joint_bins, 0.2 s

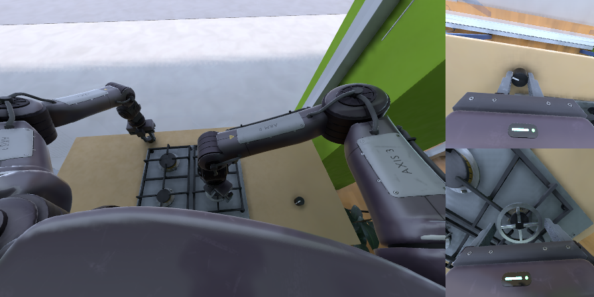R joints 88 -3 -111 104 -70 -8 47, 295 68 932, 0 0 -100, -51 -86 0, 106. L joints 78 55 -107 61 -63 7 -64, 512 470 876, 0 0 -100, 31 -95 0, 32. Torso joints 833. Base. Head 10 58. Camera 124 15 1529, 52 9 -85, 17 -98 0

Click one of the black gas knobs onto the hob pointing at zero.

128 128 128 128 128 128 128 245 128 129 128 129 128 128 128 51 128 128 128 128 128 128
